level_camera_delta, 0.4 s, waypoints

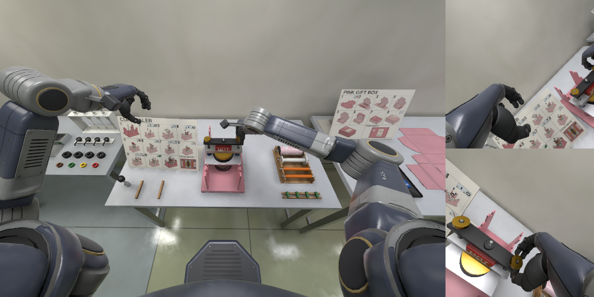R 81 518 461, -4 100 -1, -4 0 100, 31, tips 15 23 123, 24 70 125, 6 69 124, -10 43 57, -22 41 51. L -269 317 394, 7 97 25, -25 26 -93, 42, tips 16 -18 124, 24 -75 125, 6 -76 125, -10 -40 66, -21 -39 60. Base. Head 0 52. Camera 1510, 0 79 61, 100 0 0

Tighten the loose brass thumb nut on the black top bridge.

R499499502500422501502t500499501i500500500m501502501r500498508l500499506 L500500500500500500501t500500500i500500500m500500500r500500500l500500500 B500501500 E499499
